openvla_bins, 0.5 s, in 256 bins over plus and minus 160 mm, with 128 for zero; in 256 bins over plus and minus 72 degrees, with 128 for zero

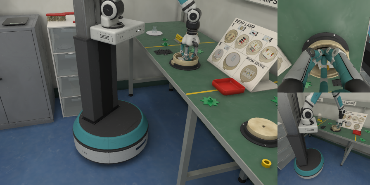R 297 -205 1405, -2 86 51, -63 -41 66, 9, tips 0 -13 147, 12 -4 147, 8 10 147, -6 10 146, -12 -4 147. Base. Camera 1387, 2 -86 -51

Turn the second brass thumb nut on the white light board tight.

128 128 128 126 213 178 13 128 128 128 128 128 128 128 128 128 127 128 128 128 128 128 128 128 128
